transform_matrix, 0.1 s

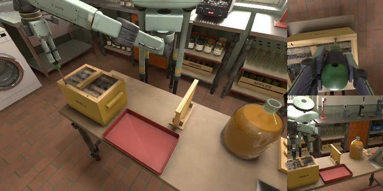R 560 -468 366, 1 0 -100, -54 -84 -1, 31. Base. Camera 1078 -5 686, -70 -9 -71, -12 99 -1
matrix: 0.841 -0.541 0.012 0.560 -0.541 -0.841 -0.002 -0.468 0.011 -0.005 -1.000 0.366; gripper: 0.031
base: 0.000 0.000 0.000

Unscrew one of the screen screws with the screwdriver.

matrix: 0.994 -0.111 0.012 0.561 -0.111 -0.994 0.004 -0.467 0.012 -0.006 -1.000 0.363; gripper: 0.015
